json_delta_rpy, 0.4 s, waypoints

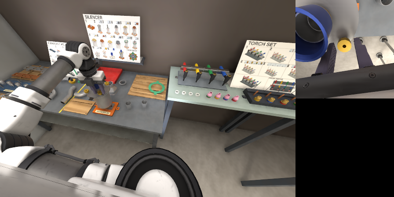R 588 360 213, 0 0 -100, 18 -98 0, 35. Base. Head 11 49. Camera 247 16 610, 65 13 -75, 20 -98 0

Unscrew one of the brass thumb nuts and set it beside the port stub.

{"arm": {"position": {"x": -0.3, "y": -0.1, "z": -1.0}, "rotation": {"roll": 0.1, "pitch": 0.2, "yaw": -1.1}, "grip": 0.00}, "base": {"forward": -0.1, "left": 0.0, "turn_left": 0.0}, "head": {"pan": -0.1, "tilt": 0.0}}
